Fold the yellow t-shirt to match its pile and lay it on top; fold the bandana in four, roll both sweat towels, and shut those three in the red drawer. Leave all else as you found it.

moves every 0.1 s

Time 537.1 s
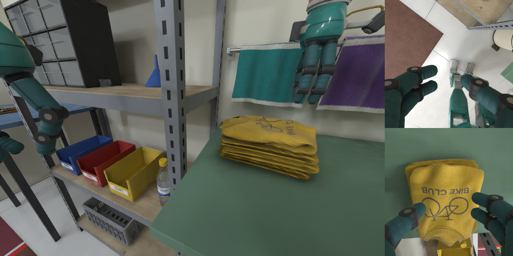C522 R564510326500600500456500410060t500461646i512538647m488537647e614467274 L445523288500600500598500519029t500524645i512477646m488477646e384444251 E498522

R524492488
R515495492
hold
hold
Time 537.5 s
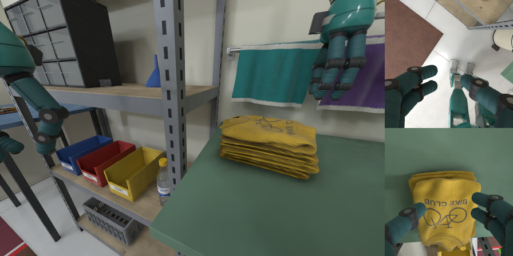C522 R570508323500600500456500410060t500461646i512538647m488537647e619466270 L445523288500600500598500519029t500524645i512477646m488477646e384444251 E498522

hold
hold
hold
B499499496
B497495485
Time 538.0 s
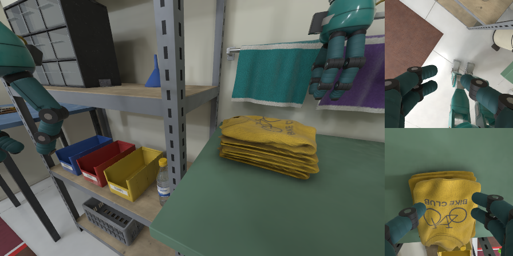C522 R569508323500600500456500410060t500461646i512538647m488537647e619466270 L445523288500600500598500519029t500524645i512477646m488477646e384444251 E498522

B495489470
B492483454
B489479443
B488476435
